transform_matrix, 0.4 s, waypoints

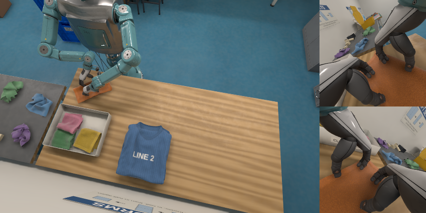R 425 -16 815, 11 13 -99, 74 -68 0, 60, tips 15 10 124, 21 84 125, 4 84 125. L 492 33 816, -16 -7 -99, -42 91 0, 59, tips 15 -10 125, 21 -84 125, 4 -84 125. Base. Camera 956 658 1982, -36 -8 -93, -20 98 -1
right matrix: 0.668 0.736 0.111 0.425 0.725 -0.677 0.126 -0.016 0.168 -0.004 -0.986 0.815; gripper: 0.060; thumb: 0.015 0.010 0.124; index: 0.021 0.084 0.125; middle: 0.004 0.084 0.125
left matrix: -0.896 -0.417 -0.156 0.492 -0.411 0.909 -0.069 0.033 0.170 0.003 -0.985 0.816; gripper: 0.059; thumb: 0.015 -0.010 0.125; index: 0.021 -0.084 0.125; middle: 0.004 -0.084 0.125
base: 0.000 0.000 0.000

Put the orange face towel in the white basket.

right matrix: 0.669 0.735 0.111 0.424 0.724 -0.678 0.126 -0.016 0.168 -0.004 -0.986 0.804; thumb: 0.015 0.009 0.124
left matrix: -0.896 -0.417 -0.156 0.492 -0.411 0.909 -0.069 0.032 0.170 0.003 -0.985 0.804
